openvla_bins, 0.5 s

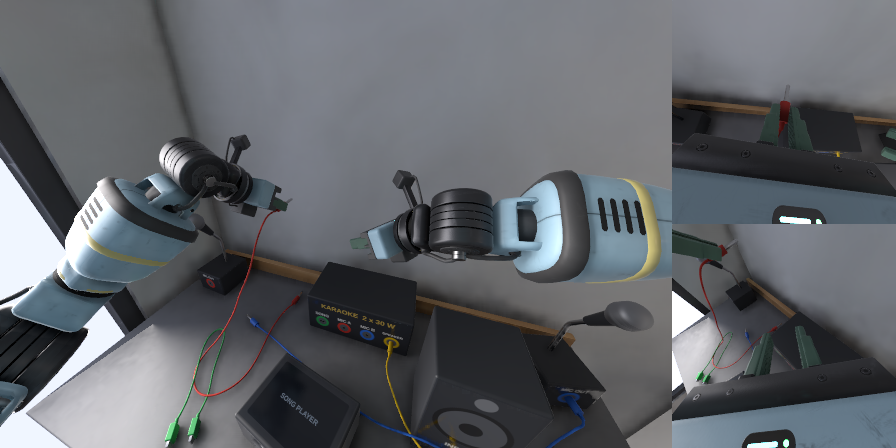R 57 33 462, -47 16 87, 81 -30 50, 32. L -134 -44 523, 36 19 91, 89 21 -39, 13. Base. Camera 1363, 0 -88 -48

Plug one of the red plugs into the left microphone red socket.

128 128 128 128 128 128 75 137 69 77 133 139 132 0 128 128 128
